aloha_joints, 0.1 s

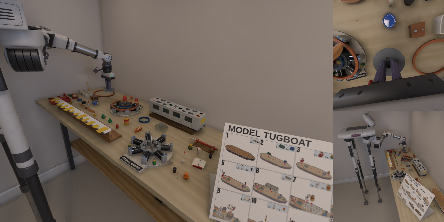R joints -66 102 110 88 76 70 -18, 750 245 114, 0 -1 -100, -1 100 -1, 15. Torso joints 670. Base. Camera 40 -805 501, 75 52 -41, 60 -80 8
[-1.159, 1.775, 1.928, 1.531, 1.335, 1.226, -0.306, 0.13, 0.670, 0.000, 0.000, 0.000]

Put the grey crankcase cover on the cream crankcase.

[-1.214, 1.829, 1.888, 1.718, 1.343, 1.226, -0.220, 0.07, 0.670, 0.000, 0.000, 0.000]
